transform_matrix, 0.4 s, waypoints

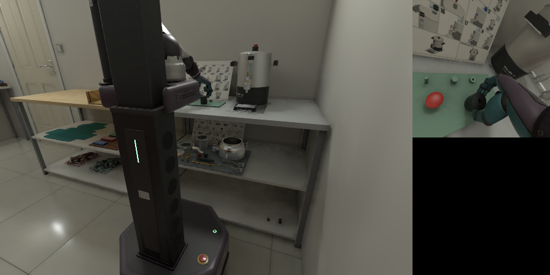R 543 50 838, 0 0 -100, 77 -64 0, 39, tips 15 19 124, 24 73 125, 6 73 125, -10 40 66, -22 39 60. Base. Camera -598 -419 1044, 86 35 -37, 37 -93 -2
matrix: 0.639 0.769 0.000 0.543 0.769 -0.639 -0.002 0.050 -0.002 0.001 -1.000 0.838; gripper: 0.039; thumb: 0.015 0.019 0.124; index: 0.024 0.073 0.125; middle: 0.006 0.073 0.125; ring: -0.010 0.040 0.066; little: -0.022 0.039 0.060
base: 0.000 0.000 0.000

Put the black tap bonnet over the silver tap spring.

matrix: 0.640 0.769 0.003 0.543 0.769 -0.640 0.002 0.051 0.003 0.001 -1.000 0.838; gripper: 0.022; thumb: 0.016 0.027 0.124; index: 0.024 0.069 0.125; middle: 0.006 0.069 0.124; little: -0.021 0.039 0.059
